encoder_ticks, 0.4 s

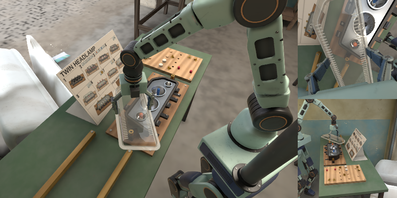R joints -51 25 -9 109 6 46 56, 360 317 139, 0 0 -100, -30 -96 0, 128. Torso joints 392. Base. Camera -92 542 765, 56 -37 -74, -49 -87 6
1463,2333,1942,3292,2111,2571,2690,128,392,0,0,2048

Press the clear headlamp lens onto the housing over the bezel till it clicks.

1515,2318,1889,3324,2137,2561,2749,113,392,0,0,2048
